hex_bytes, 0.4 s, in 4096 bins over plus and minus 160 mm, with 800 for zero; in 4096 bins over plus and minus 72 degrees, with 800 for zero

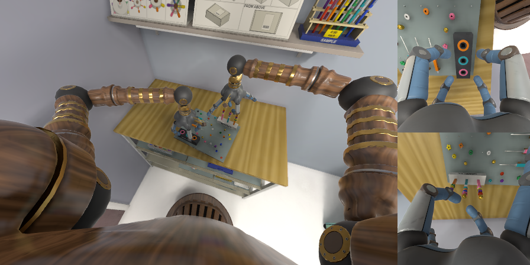R 200 605 558, 13 99 3, -27 0 96, 24, tips 0 -22 163, 146 0 158, 0 22 163, -146 0 158. L -69 682 444, 0 100 0, 27 0 -96, 87, tips 0 54 179, 53 0 178, 0 -53 179, -53 0 179. Base. Camera 1618, 0 84 54, 100 0 0

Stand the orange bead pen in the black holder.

814800931800800800E098008008008008008008008008008008008008008008008008008008D5800800800800800800800800800800800800800800800
